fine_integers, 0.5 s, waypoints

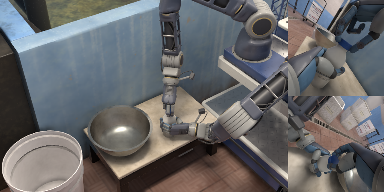R 563 -191 338, 0 0 -100, 70 71 0, 25, tips 12 20 104, 19 56 105, 6 59 105, -8 37 47. L 569 -223 273, 8 -100 -5, -100 -8 -2, 22, tips 14 -20 102, 18 -58 103, 3 -50 105, -10 -57 102. Camera 1275 731 1433, -40 -64 -66, -84 55 -2
56310,-19130,33819,-11863,-29087,-10,2514,1184,1970,10433,1916,5557,10451,555,5931,10463,-842,3652,4692,56884,-22267,27318,13026,-12178,12574,2167,1371,-1961,10204,1750,-5771,10335,283,-5005,10455,-1018,-5652,10210

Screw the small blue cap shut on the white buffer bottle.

56746,-19097,33599,-23065,-21393,-60,1024,1617,5589,8827,1774,4081,9939,472,4134,9749,-841,3660,4694,56813,-22240,27228,13053,-12164,12559,678,1527,-5247,9010,1680,-4003,9910,389,-3900,10017,-980,-5263,10092
